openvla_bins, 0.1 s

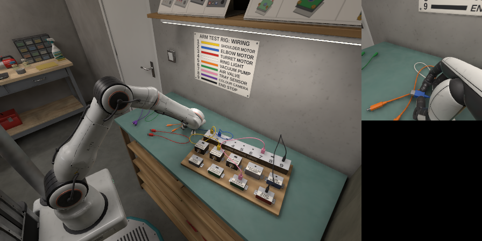R 33 29 1152, -35 49 80, 58 -55 60, 1, tips 24 50 154, 26 82 156, 9 62 90, -14 59 81, -31 59 73. Base. Camera 731, -7 -80 -60

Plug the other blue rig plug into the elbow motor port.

128 124 125 128 128 128 0 128 128 128 128 128 128 128 129 127 127 129 128 128 128 128 128 128 128
